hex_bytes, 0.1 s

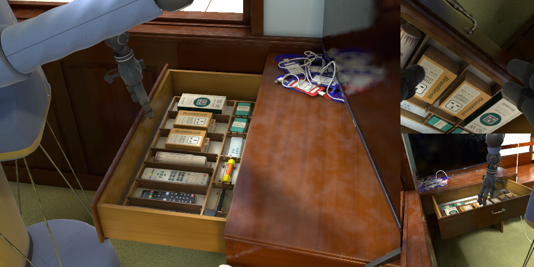R -252 967 1449, 18 98 6, -37 1 93, 98, tips 0 -63 176, 15 58 178, -15 57 178. Base. Camera 1823, -4 61 79, 100 7 0

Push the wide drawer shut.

8688707E78297F48D169380081A8008007EE8008007EE800800800800
